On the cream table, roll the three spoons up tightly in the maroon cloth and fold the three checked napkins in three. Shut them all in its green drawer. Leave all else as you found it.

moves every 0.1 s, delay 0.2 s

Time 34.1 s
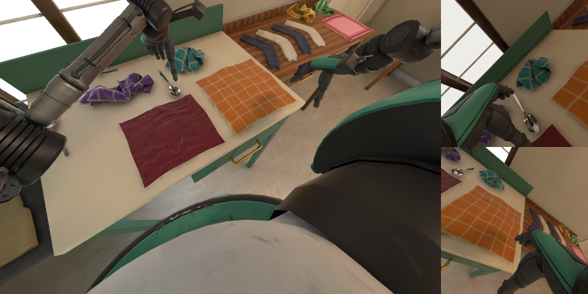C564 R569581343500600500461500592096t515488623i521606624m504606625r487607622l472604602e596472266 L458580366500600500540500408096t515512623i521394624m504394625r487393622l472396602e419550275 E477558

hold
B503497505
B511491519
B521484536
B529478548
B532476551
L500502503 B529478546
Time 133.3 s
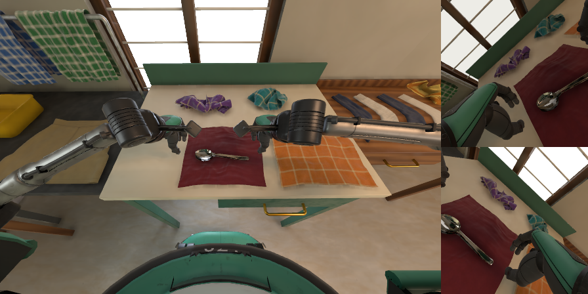C554 R527589318500600500493500600034t514522624i524571625m506571625r490540566l479539559e611536274 L464589319500600500492500400034t515478624i524429625m507429625r490460566l479461559e386565266 E500548

B475497500
hold
hold
hold
hold
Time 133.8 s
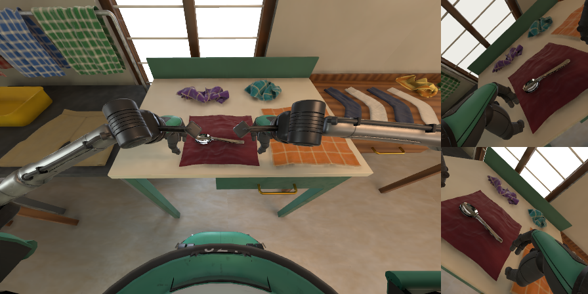C554 R527589319500600501494499600034t514522624i524571625m506571625r490540566l479539559e611536272 L464589319500600501492501400034t515478624i524429625m507429625r490460566l479461559e386565263 E500548

hold
hold
hold
hold
hold
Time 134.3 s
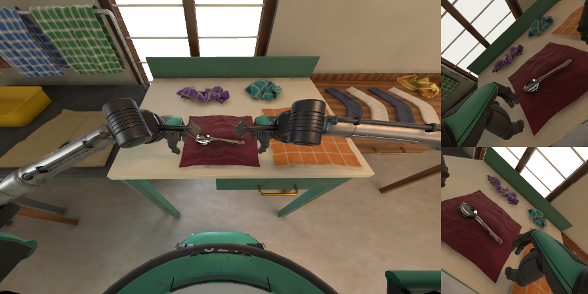C554 R527589318500600500494500600034t514522624i524571625m506571625r490540566l479539559e611536271 L464589319500600500492500400034t515478624i524429625m507429625r490460566l479461559e386565262 E500548

hold
R499507498500502500500t501501500i500499500m500499500 L501507498500498500500t500499500m500501500
R497515497500503500500i500498500m500498500 L502515497500497500500t500498500i500501500m500502500
R496521496500504500500t501505500i500499500 L503521496500496500500t500496499
R496521496500504500500t500501500i500499500 L503521496500496500500t500499500
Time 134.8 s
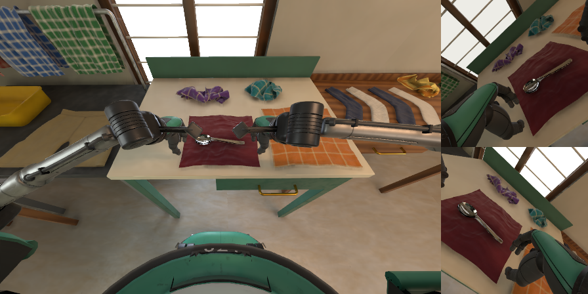C554 R527591318500600500495500600033t515523624i524571625m506571625r490540566l479539559e611537271 L465591318500600500494500400033t515477624i524429625m507429625r490460566l479460559e387565262 E500548

R496520496500503500500t500503500i500499500m500498500 L503520497500496500500t500497499m500502499
R497518497500502500500t500499500m501500500 L502518498t500494499i499502500m500503499r500500498l500500498
R499515499m501500500 L501515498t500500501i500499500m500501500r499500500l500501500
R499513499m500501500 L501512499t500498500i500501500m500502500r500500499
R499509500 L501510499t500504501i500500501m500498501r500500501
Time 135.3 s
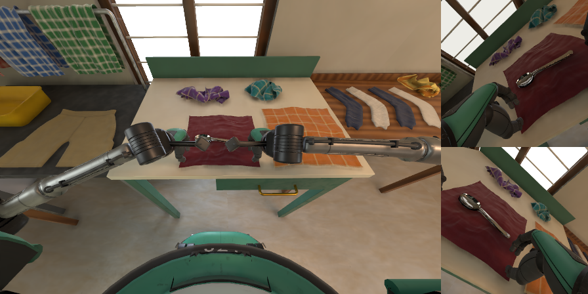C554 R525601316500600500500500600028t515526624i524569625m507569625r490540566l479539559e608542273 L466601317500600500499500400025t515472623i523431625m507432625r490460565l478460558e388569259 E500548

R499507499 L500507500
R500504500 L500504499
R500502500 L500502500
hold
L500500500
